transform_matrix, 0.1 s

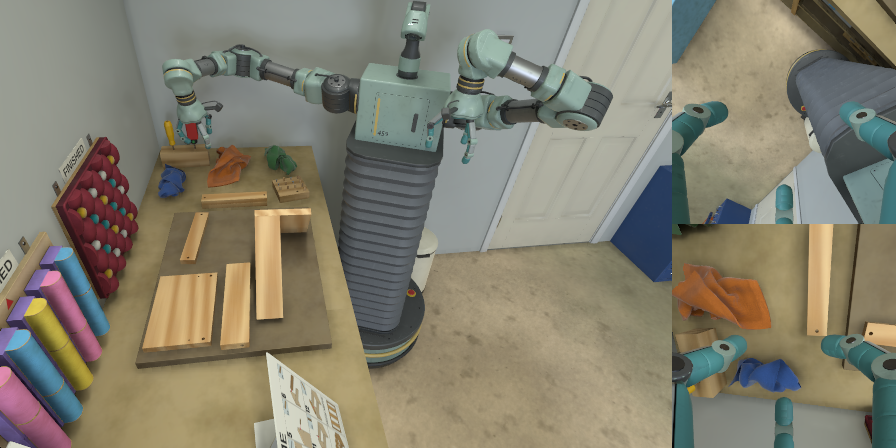R 188 -654 261, -23 4 -97, 96 -16 -23, 74, tips 0 -45 147, 39 22 147, -39 22 146. L 316 156 436, 0 0 -100, 0 -100 0, 108, tips 0 62 147, 54 -31 147, -54 -31 147. Base. Camera 1291 33 900, -77 -14 -63, -22 97 6
right matrix: 0.162 0.960 -0.229 0.188 0.987 -0.158 0.035 -0.654 -0.002 -0.231 -0.973 0.261; gripper: 0.074; thumb: 0.000 -0.045 0.147; index: 0.039 0.022 0.147; middle: -0.039 0.022 0.146
left matrix: 1.000 -0.004 -0.002 0.316 -0.004 -1.000 0.001 0.156 -0.002 -0.001 -1.000 0.436; gripper: 0.108; thumb: 0.000 0.062 0.147; index: 0.054 -0.031 0.147; middle: -0.054 -0.031 0.147
base: 0.000 0.000 0.000

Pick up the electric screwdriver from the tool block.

right matrix: 0.395 0.893 -0.217 0.144 0.916 -0.400 0.021 -0.716 -0.068 -0.207 -0.976 0.261; index: 0.039 0.023 0.146
left matrix: 1.000 -0.005 -0.002 0.316 -0.005 -1.000 0.000 0.155 -0.002 0.000 -1.000 0.436
